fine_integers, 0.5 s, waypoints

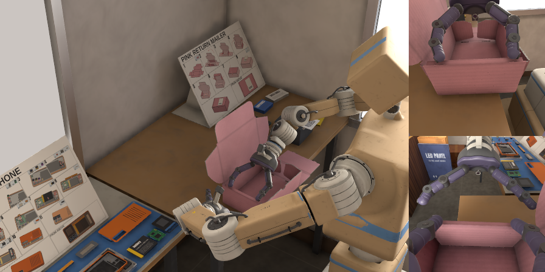R 403 86 888, 5 88 -48, 100 -6 0, 91, tips 0 -54 146, 0 53 146. L 406 134 861, -6 -93 -37, -100 6 0, 126, tips 0 100 128, 0 -102 129. Base. Camera -374 1376 2135, 48 -67 -57, -81 -59 0
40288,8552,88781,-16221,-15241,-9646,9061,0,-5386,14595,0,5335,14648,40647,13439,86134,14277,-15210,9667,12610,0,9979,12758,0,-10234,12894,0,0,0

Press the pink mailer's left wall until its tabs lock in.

40244,8272,88181,-16334,-15464,-9466,7582,0,-4686,14695,0,4735,14748,40492,8881,85934,14276,-15206,9666,12610,0,9807,12837,0,-9970,13021,2,-3,-2
